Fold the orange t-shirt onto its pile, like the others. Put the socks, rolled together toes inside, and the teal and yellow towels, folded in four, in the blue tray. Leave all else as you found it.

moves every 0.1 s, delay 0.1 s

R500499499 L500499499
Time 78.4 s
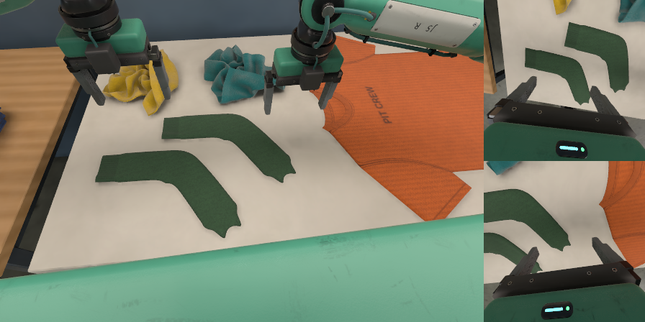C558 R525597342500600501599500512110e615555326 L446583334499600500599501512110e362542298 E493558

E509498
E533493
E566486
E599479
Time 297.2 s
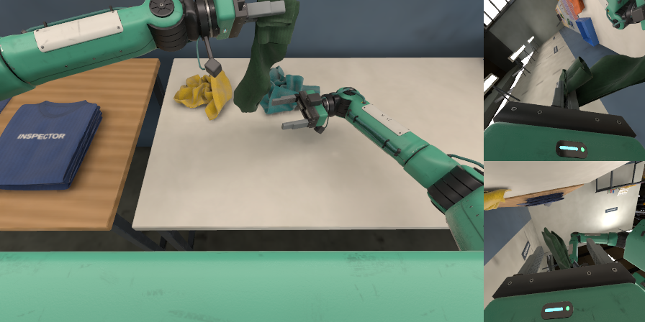C557 R522631372402500478522500402088e611615299 L517560371598500522485572568004e378565321 E500557

hold
hold
hold
hold
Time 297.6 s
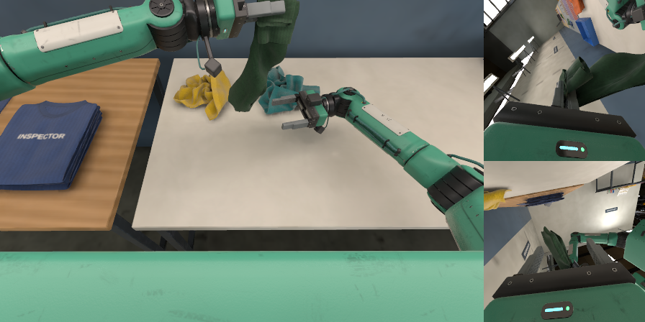C557 R522631372402500478522500402088e611615299 L517560371598500522485572568004e378565320 E500557

hold
hold
hold
hold
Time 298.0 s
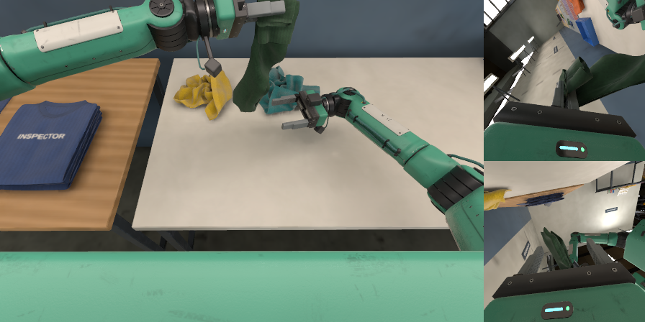C557 R522631372402500478522500402088e611615299 L517560371598500522485572568004e378565320 E500557

hold
hold
hold
hold
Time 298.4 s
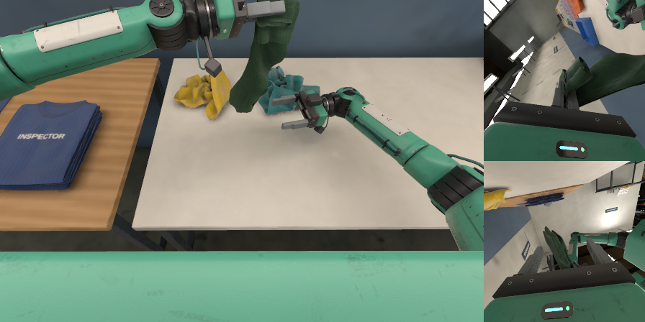C557 R522631372402500478522500402088e611615299 L517560371598500522485572568004e378565320 E500557

hold
hold
hold
hold
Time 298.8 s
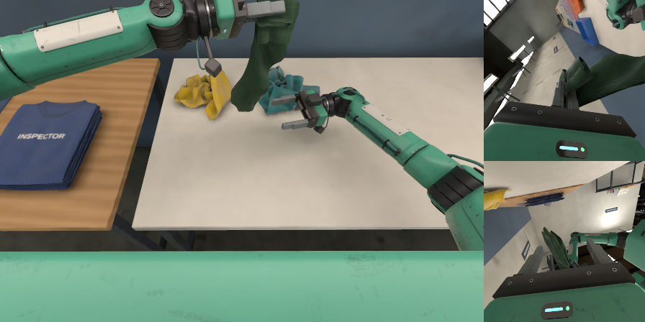C557 R522631372402500478522500402088e611615299 L517560371598500522485572568004e378565320 E500557

hold
hold
hold
hold
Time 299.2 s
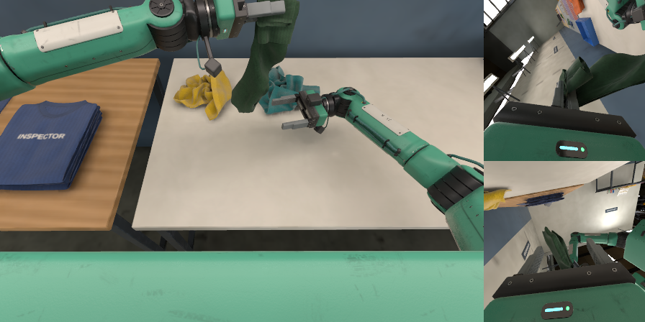C557 R522631372402500478522500402088e611615299 L517560371598500522485572568004e378565320 E500557

hold
hold
hold
hold
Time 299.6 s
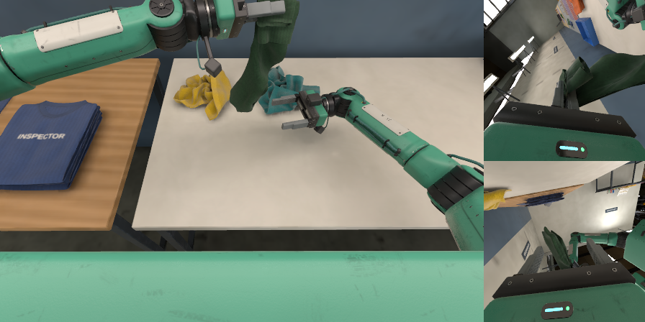C557 R522631372402500478522500402088e611615299 L517560371598500522485572568004e378565320 E500557

hold
hold
hold
hold
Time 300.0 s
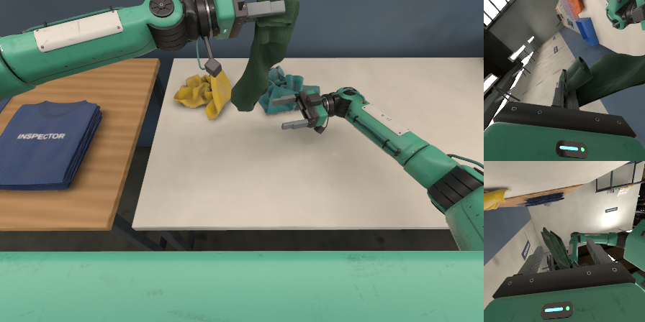C557 R522631372402500478522500402088e611615299 L517560371598500522485572568004e378565320 E500557

hold
hold
hold
hold
hold
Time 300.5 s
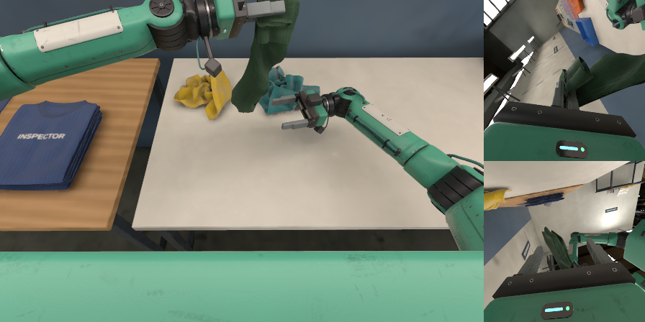C557 R522631372402500478522500402088e611615299 L517560371598500522485572568004e378565320 E500557

hold
hold
hold
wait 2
R491494505499500505506
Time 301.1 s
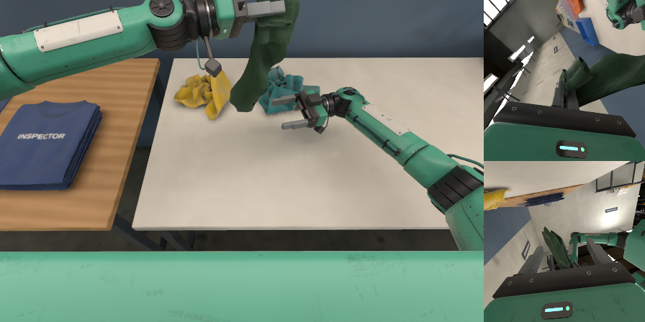C557 R522631372402500478522500402088e611615299 L517560371598500522485572568004e378565320 E500557

R482489511498500510513
R478487514497500513500
R479486513497500512500
R481490506498500507500
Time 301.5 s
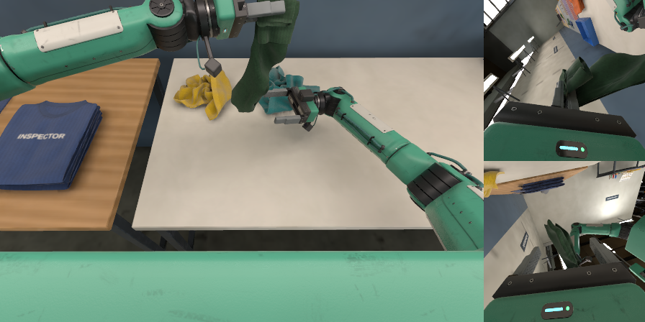C557 R515626377404484478522500403101e603618303 L517560371598500522485572568004e378565320 E500557

R483493498500500503500
R484495495
R484495495
R483496495
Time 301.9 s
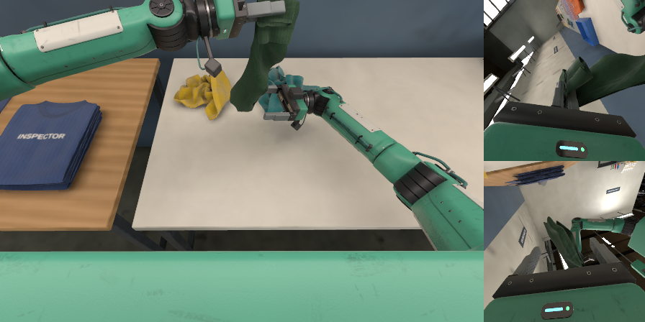C557 R508624378405480478523500403101e597621305 L517560371598500522485572568004e378565320 E500557

R483496495
R483496494
R485496495
R491497497
